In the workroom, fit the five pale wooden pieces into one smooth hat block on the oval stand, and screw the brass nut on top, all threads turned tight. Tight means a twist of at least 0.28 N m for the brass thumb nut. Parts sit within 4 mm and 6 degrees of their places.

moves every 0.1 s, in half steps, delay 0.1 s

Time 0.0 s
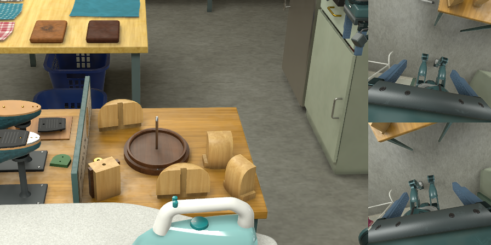C530 R622668653500600501497499600110e673635704 L620666579499600500497500600110e675632531

hold
B502499500
B508497500
B516494501
B525491501
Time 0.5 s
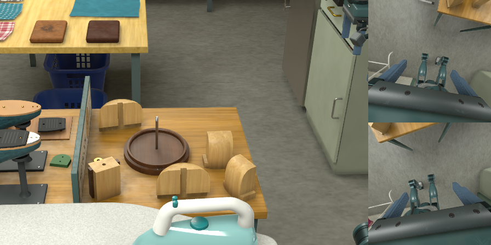C530 R621668653500600501497499600110e671635705 L619666579499600500497500600110e674632531

B533488501
B540485501
B546482502
B552480502
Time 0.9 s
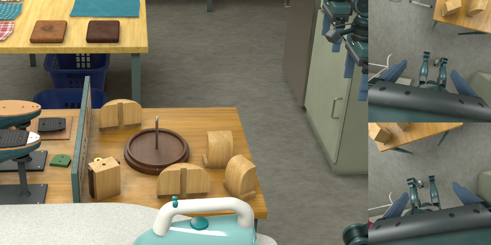C530 R605668658500600501496499600110e658635709 L604666584499600500496500600110e661632536

B557479502
B561477502
B563476502
B565475502
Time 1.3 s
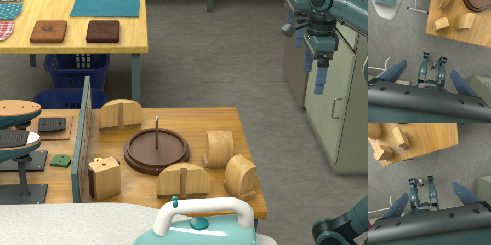C530 R580668666500600501496499600110e633635717 L579666592499600500496500600110e637632543

B567475502
B567475502
B566476503
B564476503
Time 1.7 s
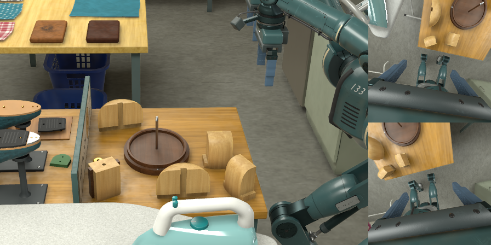C530 R551668675500600500495499600110e604635726 L550666601499600500495500600110e609632553

B560477502
B556479501
B550482502
B544484502
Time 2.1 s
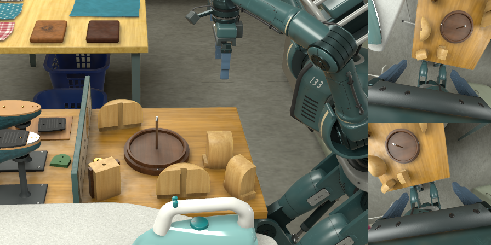C530 R524668682500600500494500600110e577635734 L524666608499600500495500600110e583632561

B538486501
B531488501
B523491501
B515494501
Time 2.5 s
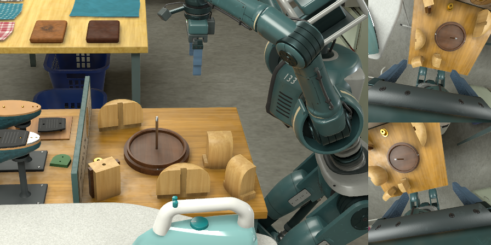C530 R508668687500600500494500600110e559635739 L509666613500600500494500600110e566632566

B507497500
hold
hold
hold
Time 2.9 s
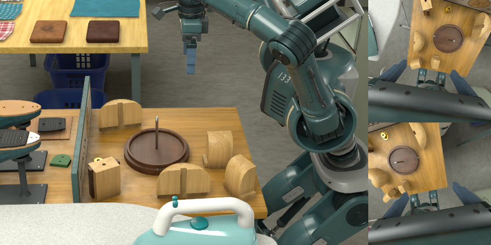C530 R506668688500600500494500600110e555635741 L506666614499600500494500600110e562632567

hold
R503506494500504500480 L503506496500498500480
R506514487500510500500e491506503 L509514493500496498500e497510479
R515530470500522500500e488506500 L521532483501492496500e498518461
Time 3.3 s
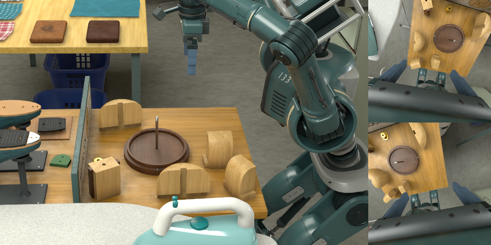C530 R507669687500600500496500600105e555635741 L507667613499600500493500600105e562632567

R521548455500536500500e484506498 L530552472501488494500e502528444
R530562438500548500500e486502488 L542568464501484492500e510534431
R533572430500554500500e483500479 L549578457501480492500e512544423
R534578424498558500500e480496469 L551584455501480490500e514552419
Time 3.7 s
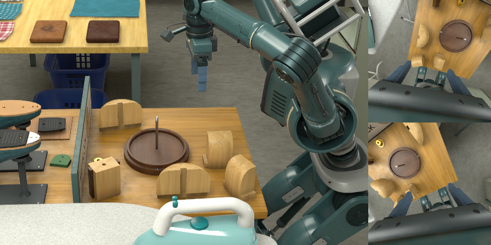C530 R511680676500600501524499597090e552636740 L514679607504600501483500599090e563637556

R534576424498560500500e477496462 L551584455503480490500e519552426
R535576426498560500500e477494454 L553584455503478490500e519562426
R535576426498558500500e485488441 L553582455503478490500
R535576426498560500500e495482428 L551584455503480490500e526572435
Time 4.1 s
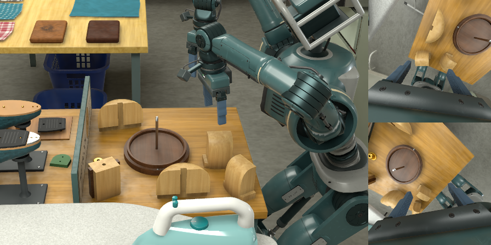C530 R519697660500600500563500578090e547635731 L525697597510599505468499595090e567649539

R536576424500560500500e500482417 L551584455503480490500e528582435
R534576424500560500500e504484408 L551584457503478492500
R533576426498558500500e506488404 L549578459503480492500
R532570434498554500500e510494408 L541564468503484492500e538572461
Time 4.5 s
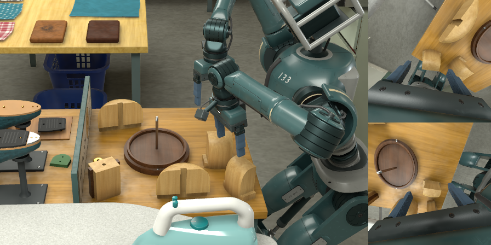C530 R526713644500600501590500544090e547631714 L536715588515598509453499588090e573665526

R527560443498546500500e510500419 L528544476503488494500e524562473
R519544456498534500500 L516526486
R512526472500522500500 L507512493
R506514485500514500500 L502504498500498500500
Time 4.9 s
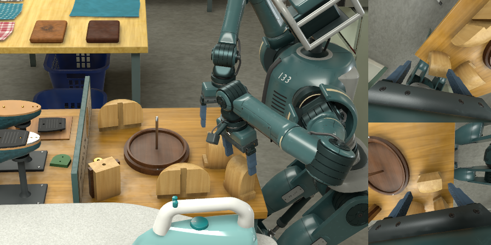C530 R531725633500600500599500515090e549631696 L541724583517598512447499585090e580678520

R503506492
L500500500
L500500500
R500500500
hold
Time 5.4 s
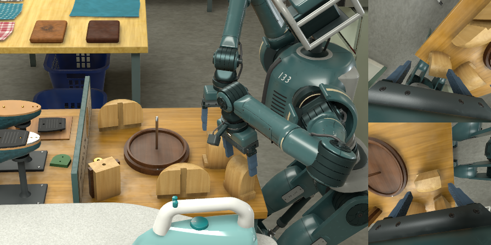C530 R532726632500600500599500511090e549631693 L541724583517598513446499584090e580679519

hold
R498508500
R498516502
R498534502
R498550500e472522488
R498556500e468526483
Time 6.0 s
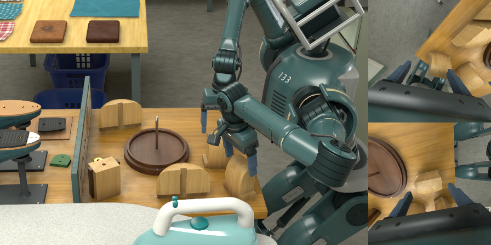C530 R532730632500600500599500511090e548632692 L541724583517598513446499584090e580679519

R498552500
R500538500
R502524500500500500460
R500514500500500500460
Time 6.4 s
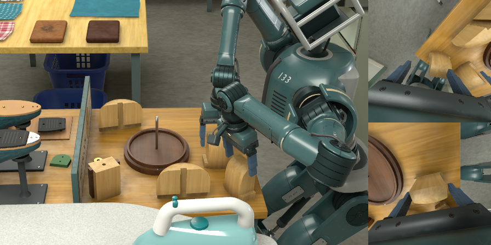C530 R531741632500600501599500511090e543637688 L541724583517598513446499584090e580679519

R498508500500500500460
R498502500500500500460
R500500500500500500490
R500500500500500500490
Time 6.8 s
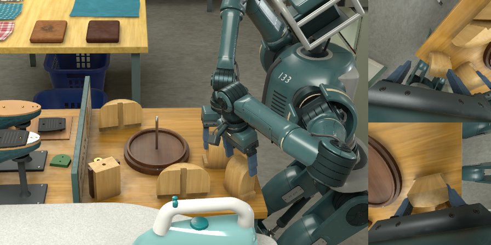C530 R531743632500600501599500511071e543637687 L541724583517598513446499584090e580679519

R500500500500500500490
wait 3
R498494500500498500500
R496486501500494500500
R487470504498482500500
R476458509498466500500
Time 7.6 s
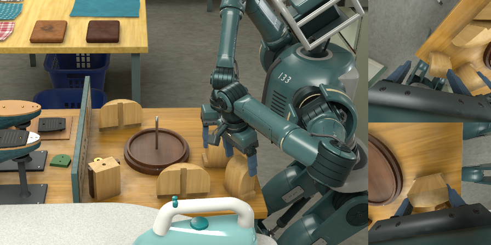C530 R531741632500600501599500514071e542637688 L541724583517598513446499584090e580679519

R461452516500444500500
R448456521502426502500e465518555
R440468523500420502500e462526553
R438480523500416500500e458534548
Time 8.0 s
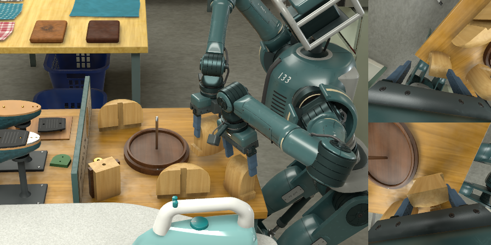C530 R522731636499600500583500555071e537639699 L541724583517598513446499584090e580679519

R436490525500416500500e455540544
R434496524500416500500e460544538
R433500526500418500500e464544535
R438500525500422502500
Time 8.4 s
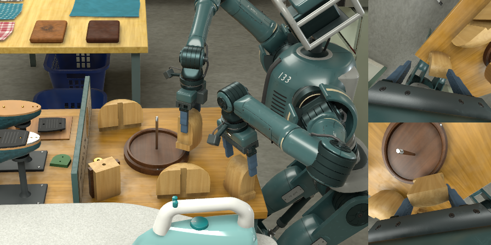C530 R508730641500600500536500593071e528647708 L541724583517598513446499584090e580679519

R451500519500438502500
R466502513502458500500
R481502505502476500500
R491500503500488502500
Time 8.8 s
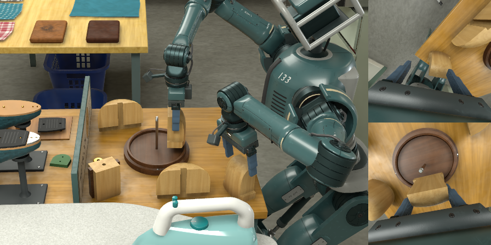C530 R498730645500600501497499600071e522655713 L541724583517598513446499584090e580679519

hold
R500500500500498500500
hold
hold
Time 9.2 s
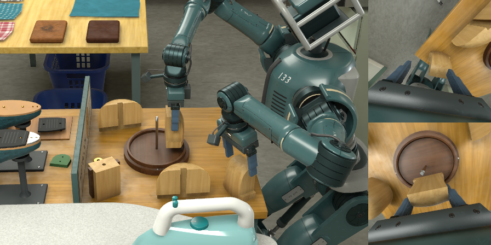C530 R497730645499600500493500600071e522656714 L541724583517598513446499584090e580679519

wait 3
R500502500
R500508500
R500520498
R500528498
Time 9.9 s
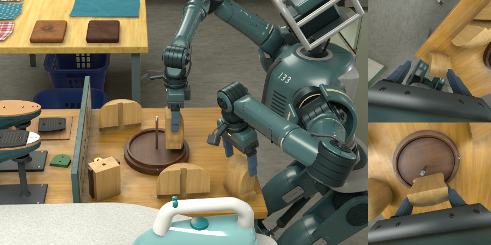C530 R497732645499600500493500600071e522656713 L541724583517598513446499584090e580679519

R500528500
R500522500
R500514500e499502496
R500508500e501498496
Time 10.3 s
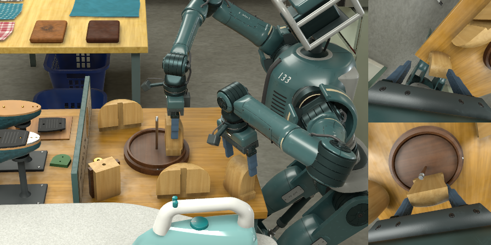C530 R497737644499600500493500600071e520659713 L541724583517598513446499584090e580679519

hold
hold
hold
R500502500500500500512
hold
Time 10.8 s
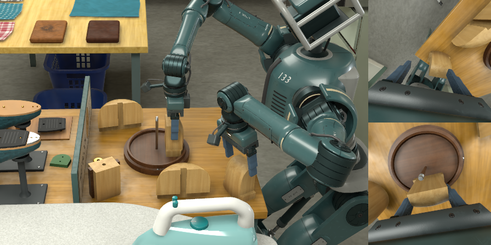C530 R497738644499600500493500600071e520658712 L541724583517598513446499584090e580679519

hold
hold
R500496500 L499500504
R500488500 L498502512
